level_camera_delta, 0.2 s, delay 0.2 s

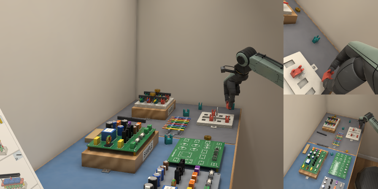R 419 398 1724, 0 100 1, -8 -1 100, 8, tips 20 38 148, 21 77 150, 8 54 76, -14 52 67. Base. Camera 1320, 0 21 98, 100 -2 0

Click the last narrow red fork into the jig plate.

R494500473499525500492t503522493i503479493m500500500r500500500 B500500500
